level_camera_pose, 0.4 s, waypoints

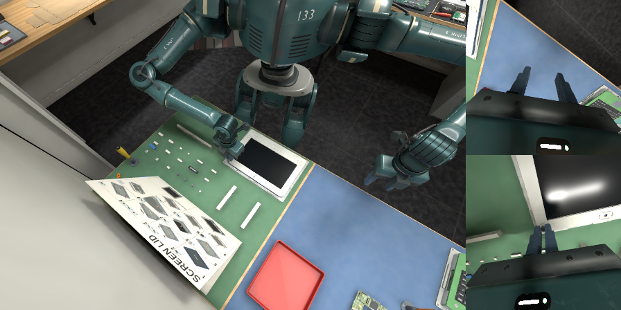R -46 764 401, 0 100 0, 80 0 -60, 8. L 411 630 231, 0 100 0, 96 0 -29, 50. Base. Camera 802, -4 88 47, 100 4 0
R488691350500600500580500440008 L603657308500600500596500471050 B500500500

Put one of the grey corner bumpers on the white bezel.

R488692350500600500580500440000
